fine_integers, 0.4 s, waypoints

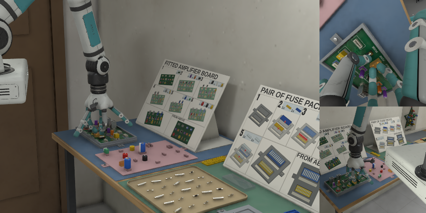R 413 264 39, 0 1 -100, -31 95 1, 19, tips 0 -18 147, 109 -35 133, 10 14 147, -10 14 147, -113 -37 129. Base. Camera 228 -1583 650, 21 94 -27, 98 -22 0
41284,26440,3919,-4956,31014,146,1941,0,-1810,14686,10893,-3495,13287,995,1429,14709,-1035,1425,14714,-11293,-3653,12885,0,0,0

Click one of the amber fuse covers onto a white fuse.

42077,22787,4553,-5730,30878,6,3914,0,-2409,14686,11264,-3608,12911,1474,2416,14794,-1664,2357,14802,-11265,-3636,12909,25,13,4
